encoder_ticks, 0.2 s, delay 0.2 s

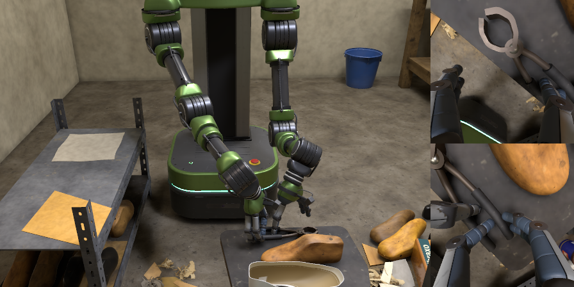R joints -24 55 29 33 -97 48, 665 118 290, 18 14 -97, 88 -47 10, 19, tips 0 -22 146, 12 8 147, -12 20 147. L joints 5 17 95 29 -88 129, 594 220 289, -2 6 -100, 63 -77 -6, 126, tips 0 75 145, 12 -74 147, -12 -74 147. Torso joints 31. Camera 1694 23 1129, -89 -3 -45, -2 100 -2
1771,2674,2376,2429,939,2597,19,0,-22,146,12,8,147,-12,20,147,2105,2237,3132,2379,1041,3516,126,0,75,145,12,-74,147,-12,-74,147,31

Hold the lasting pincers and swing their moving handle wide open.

1770,2671,2375,2424,948,2596,0,0,9,131,12,-13,135,-12,-4,137,2104,2237,3132,2378,1041,3516,126,0,76,145,12,-74,147,-12,-74,147,31
